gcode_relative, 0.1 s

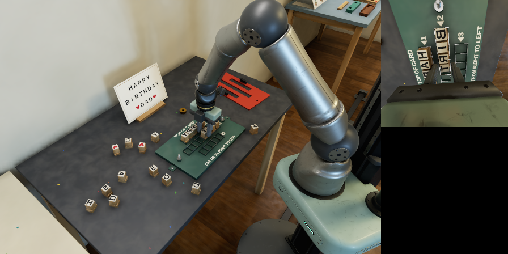R 260 -359 36, 0 0 -100, -50 87 0, 34. Base. Camera 594 367 786, -26 -69 -68, -93 36 0

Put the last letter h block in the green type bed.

G91 G1 X9.3 Y2.6 Z13.8 A0.5 B-0.2 C2.5 S33.9
